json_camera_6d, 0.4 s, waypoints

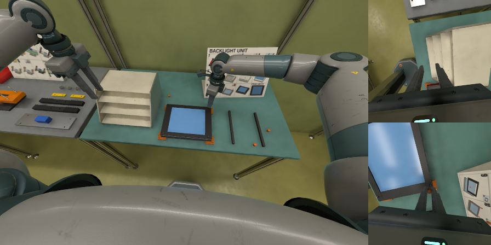R 156 -109 738, 0 54 84, 45 -76 48, 14. L -374 -130 522, 0 54 84, 9 -84 54, 40. Base. Head 6 57. Camera 638, 0 -54 -84
{"right": {"position": [0.156, -0.109, 0.738], "rotation": [-0.895, -0.376, 0.242, 0.447, -0.755, 0.479], "gripper": 0.014}, "left": {"position": [-0.374, -0.130, 0.522], "rotation": [-0.995, -0.078, 0.054, 0.095, -0.836, 0.541], "gripper": 0.040}, "base": [0.000, 0.000, 0.000], "head": [0.099, 0.999]}

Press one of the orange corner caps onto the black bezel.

{"right": {"position": [0.148, -0.108, 0.747], "rotation": [-0.895, -0.376, 0.241, 0.447, -0.755, 0.480], "gripper": 0.009}, "left": {"position": [-0.374, -0.130, 0.523], "rotation": [-0.995, -0.078, 0.054, 0.095, -0.836, 0.541], "gripper": 0.040}, "base": [0.000, 0.000, 0.000], "head": [0.097, 0.997]}
